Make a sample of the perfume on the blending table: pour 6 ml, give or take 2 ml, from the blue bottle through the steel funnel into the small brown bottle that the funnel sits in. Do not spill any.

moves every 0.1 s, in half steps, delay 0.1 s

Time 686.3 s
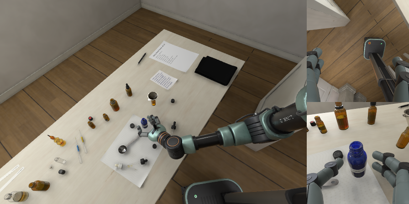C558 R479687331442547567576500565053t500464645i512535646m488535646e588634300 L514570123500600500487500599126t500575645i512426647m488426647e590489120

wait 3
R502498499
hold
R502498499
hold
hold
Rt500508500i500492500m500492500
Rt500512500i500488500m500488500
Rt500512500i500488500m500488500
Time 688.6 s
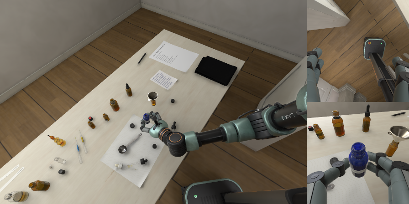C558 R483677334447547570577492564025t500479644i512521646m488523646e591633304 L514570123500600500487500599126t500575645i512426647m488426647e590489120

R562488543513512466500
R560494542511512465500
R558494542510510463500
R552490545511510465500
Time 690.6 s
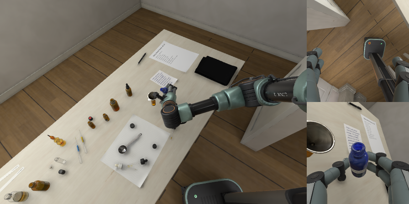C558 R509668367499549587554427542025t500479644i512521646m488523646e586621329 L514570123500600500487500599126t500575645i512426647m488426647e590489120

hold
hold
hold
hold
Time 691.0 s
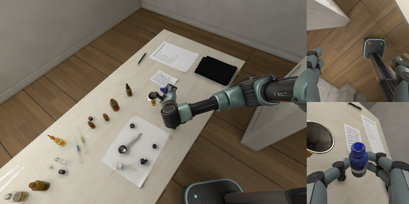C558 R509669367499549587554427542025t500479644i512521646m488523646e586621330 L514570123500600500487500599126t500575645i512426647m488426647e590489120

R502498499
hold
hold
hold
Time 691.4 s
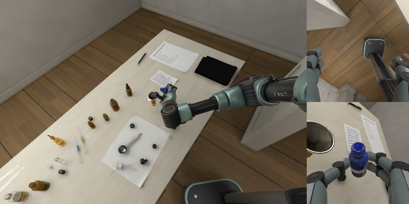C558 R509669367499549587554427542025t500479644i512521646m488523646e586621330 L514570123500600500487500599126t500575645i512426647m488426647e590489120

hold
hold
hold
hold
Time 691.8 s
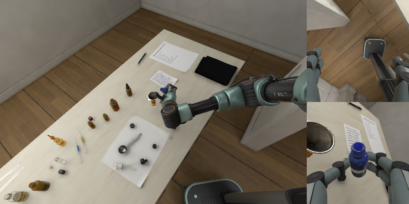C558 R509669367499549587554427542025t500479644i512521646m488523646e586621330 L514570123500600500487500599126t500575645i512426647m488426647e590489120

hold
R499498498502500495500
R497498497504500489500t500518493m500481493
R491500495505502481500
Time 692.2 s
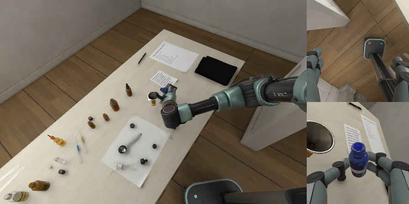C558 R509669367500549587553426541025t500479644i512521646m488523646e585622329 L514570123500600500487500599126t500575645i512426647m488426647e590489120

R489500494504502474500
R483500490503502468500
R483500490506502465500
R485500491507502462500
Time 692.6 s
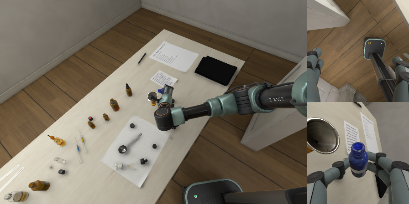C558 R506669366509545589539417539025t500479644i512521646m488522646e578626322 L514570123500600500487500599126t500575645i512426647m488426647e590489120

R491498495510500463500
R497496497510500467500t500520492m500483495
R501496497508500473500
R502494499505500481500
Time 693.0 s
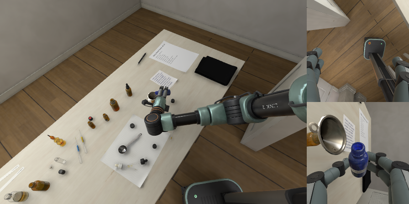C558 R504669365519537591519408534025t500479644i512521646m488522646e569629314 L514570123500600500487500599126t500575645i512426647m488426647e590489120

R503494501503500488500
R503496501501500493500
hold
hold
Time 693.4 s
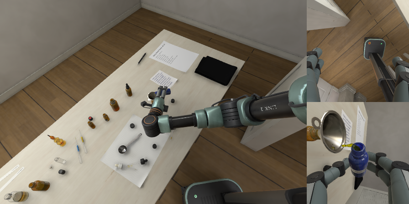C558 R504668365524531592506405530025t500479644i512521646m488523646e567630312 L514570123500600500487500599126t500575645i512426647m488426647e591489120

hold
R503498501500500500500
R503496501501500497500
hold
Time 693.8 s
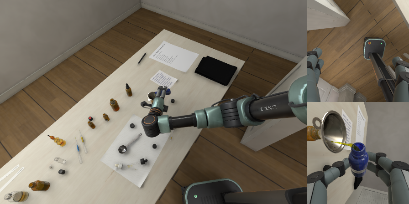C558 R504668365524531592505405531025t500479644i512521646m488523646e567630312 L514570123500600500487500599126t500575645i512426647m488426647e590489120

hold
hold
hold
hold
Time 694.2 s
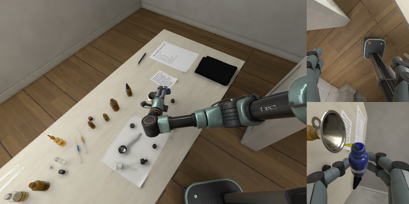C558 R504668365525530592504405530025t500479644i512521646m488523646e567630312 L514570123500600500487500599126t500575645i512426647m488426647e590489120

hold
hold
hold
hold
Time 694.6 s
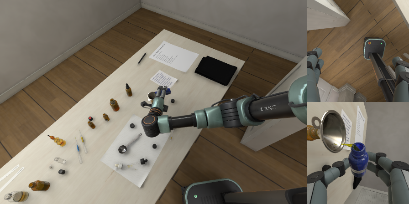C558 R504668365525530592504405530025t500479644i512521646m488523646e567630312 L514570123500600500487500599126t500575645i512426647m488426647e590489120

hold
R500500500498500505500
R500502500497500512500
R503502501495500519500
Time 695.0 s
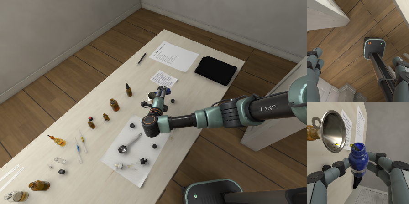C558 R504668365524531592505405531025t500479644i512521646m488523646e567630312 L514570123500600500487500599126t500575645i512426647m488426647e590489120

R505502502494500527500
R510500502492500532500
R512498503490500537500
R519496503489500540500
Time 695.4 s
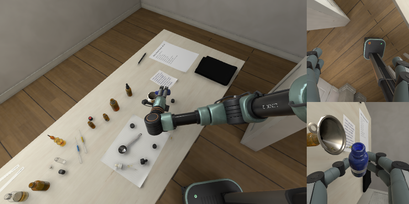C558 R504669365518539590522409535025t500479644i512521646m488523646e571629316 L514570123500600500487500599126t500575645i512426647m488426647e590489120

R522496499491500539500
R519498479493498538500
R514502457495496539500
R503504442495494539500
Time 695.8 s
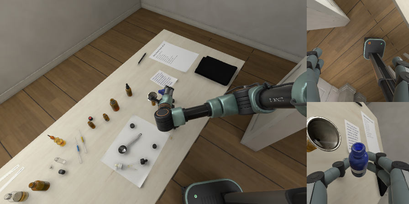C558 R507669364505548588546421540025t500479644i512521646m488523646e582625323 L514570124500600500487500599126t500575645i512426647m488426647e590489120

R493506440493494540500
R483506446491494539500
R476508454490492537500
R468508457487492536500
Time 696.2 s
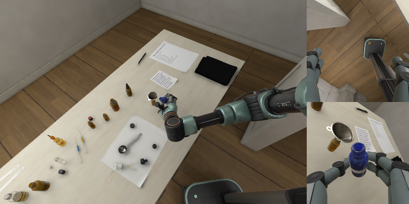C558 R505670352488551585564439546025t500479644i512521646m488523646e590628318 L514570123500600500487500599126t500575645i512426647m488426647e590489120

R463508460486492537500
R454506459483490536500
R449508459483490536500
R445510459483490536500
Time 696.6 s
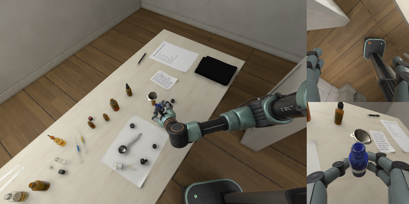C558 R497672343469554579574462555025t500479644i512521646m488523646e592630312 L514570123500600500487500599126t500575645i512426647m488426647e590489120

R443516459485490535500
R440526458485490535500
R445538463487490530500
R463546475489492520500
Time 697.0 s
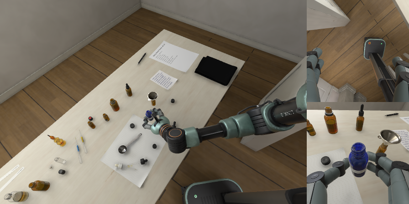C558 R484676334451552570577488563025t500479644i512521646m488523646e590632306 L514570123500600500487500599126t500575645i512426647m488426647e590489120

R483546486494494511500
R498536494
R502522499
R503510501
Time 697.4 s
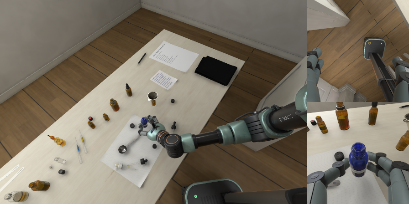C558 R478685330443550566575498566025t500479644i512521646m488523646e588634301 L514570123500600500487500599126t500575645i512426647m488426647e590489120

hold
hold
Rt500515495i500488497m500487496
Rt500505499i500496499m500495499
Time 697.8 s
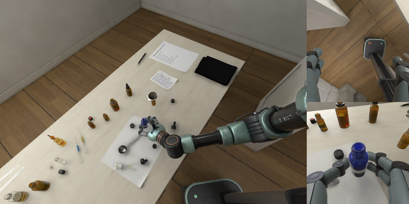C558 R478687330443550565575499566025t500479644i512521646m488523646e587634301 L514570123500600500487500599126t500575645i512426647m488426647e590489120

Rt500499500i500501500m500501500
Rt500498500i500502500m500502500
Rt500497500i500503500m500503500
Rt500497500i500504500m500504500
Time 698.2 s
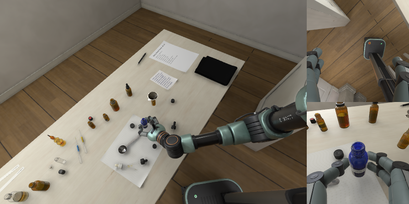C558 R478687330443550565575498566029t500477645i512523646m488525647e587634301 L514570123500600500487500599126t500575645i512426647m488426647e590489120

Rt500491500i500509500m500508500
Rt500491500
hold
Rt500497501
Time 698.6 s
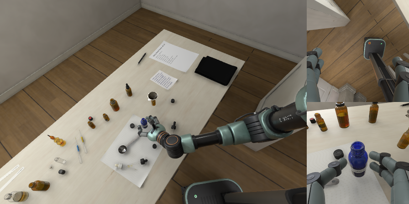C558 R478687330443550565575498566044t500469645i512530646m488531647e587634301 L514570123500600500487500599126t500575645i512426647m488426647e590489120

R503498501
R508492494
R519484483i500501500
R531472467
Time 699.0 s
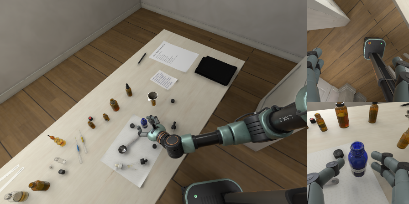C558 R479686330443550565575498566049t500466646i512532646m488533647e588634300 L514570123500600500487500599126t500575645i512426647m488426647e590489120

R542462456
R550450443
R554444439
R550446445
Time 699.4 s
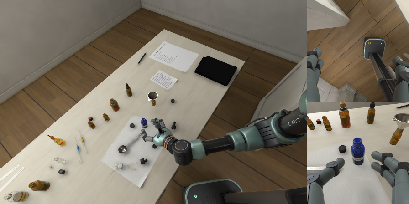C558 R487679321443550565575499567049t500466646i512533646m488533647e597634294 L514570123500600500487500599126t500575645i512426647m488426647e590489120

R542454456
R528468470
R518478481
R510488493
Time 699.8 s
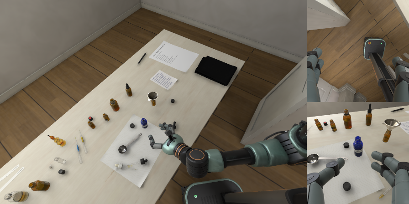C558 R495669311443550565575498566049t500466646i512533646m488533647e607631282 L514570123500600500487500599126t500575645i512426647m488426647e590489120

hold
hold
hold
hold
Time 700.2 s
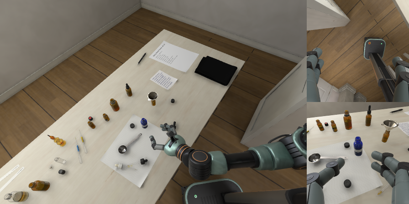C558 R496668310443550565575498566049t500466646i512533646m488533647e608631279 L514570123500600500487500599126t500575645i512426647m488426647e590489120

hold
hold
hold
hold
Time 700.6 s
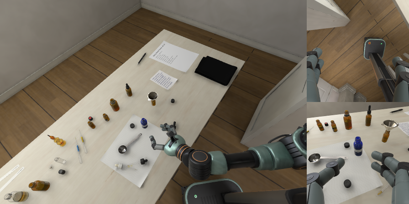C558 R496668310443550565575498566049t500466646i512533646m488533647e608631279 L514570123500600500487500599126t500575645i512426647m488426647e590489120

hold
hold
hold
hold
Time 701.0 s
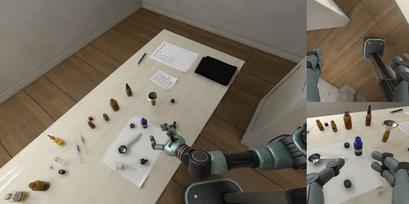C558 R496668310443550565575498566049t500466646i512533646m488533647e608631279 L514570123500600500487500599126t500575645i512426647m488426647e590489120

hold
hold
hold
hold
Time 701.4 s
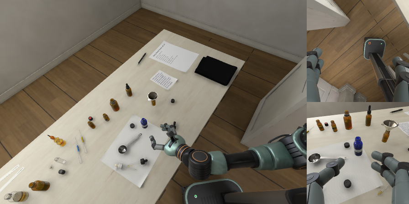C558 R496668310443550565575498566049t500466646i512533646m488533647e608631279 L514570123500600500487500599126t500575645i512426647m488426647e590489120

hold
hold
hold
hold
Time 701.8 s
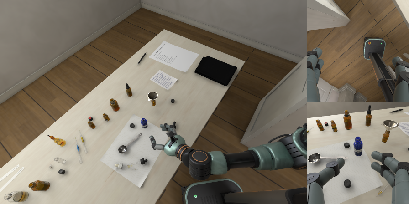C558 R496668310443550565575498566049t500466646i512533646m488533647e608631279 L514570123500600500487500599126t500575645i512426647m488426647e590489120

done
